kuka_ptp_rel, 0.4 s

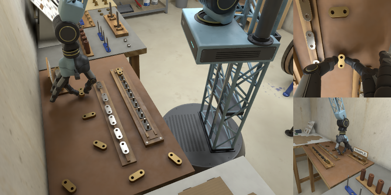R joints -17 41 2 112 -2 26 6, 642 191 37, 2 1 -100, 97 24 2, 17, tips 0 -23 176, 30 113 167, 0 17 177, -30 111 168. Torso joints 536. Camera 404 949 672, -4 -74 -67, -100 6 -1

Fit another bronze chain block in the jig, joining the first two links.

PTP_REL {A1 0.78, A2 -7.06, A3 0.55, A4 9.54, A5 -0.36, A6 -2.32, A7 -1.20}
GRIP(2.3)
SET_index({index_x 0.0, index_y -6.3, index_z 4.0})
SET_ring({ring_x 0.0, ring_y -2.5, ring_z 1.5})
